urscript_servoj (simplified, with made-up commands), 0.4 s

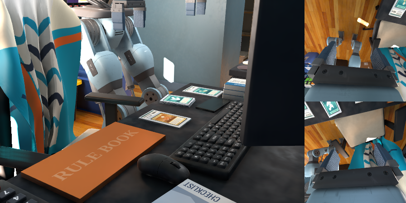R joints 97 76 -124 101 86 -63 26, 498 -552 257, 0 0 -100, 0 -100 0, 94. L joints 62 6 -80 91 62 -96 80, 505 -78 276, 0 0 -100, 0 -100 0, 94. Torso joints 446. Camera 1059 -1328 341, -50 80 -33, 85 53 1
right: servoj([1.6928, 1.3227, -2.1696, 1.7665, 1.5003, -1.0920, 0.4567])
right: rq_move(0)
left: servoj([1.0794, 0.1111, -1.3997, 1.5837, 1.0814, -1.6753, 1.4043])
left: rq_move(0)
set_torso([0.446])

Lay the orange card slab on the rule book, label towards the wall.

right: servoj([1.6453, 1.2499, -2.1077, 1.6296, 1.5657, -1.1029, 0.3793])
left: servoj([1.0819, 0.1103, -1.3976, 1.5848, 1.0838, -1.6785, 1.4050])
set_torso([0.443])
